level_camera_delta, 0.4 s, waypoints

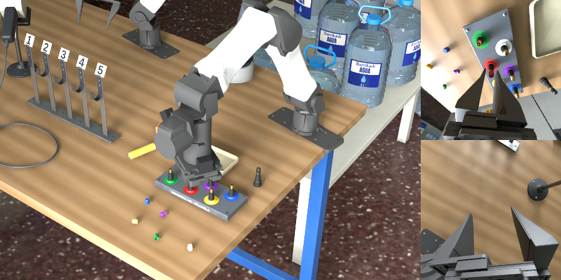R -320 904 1752, -21 84 -50, -97 -25 -1, 75. L -39 972 1171, 0 100 2, 92 -1 38, 20. Camera 1887, 0 60 80, 100 -1 0

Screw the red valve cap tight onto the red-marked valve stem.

R500500500 L501496500499417499499
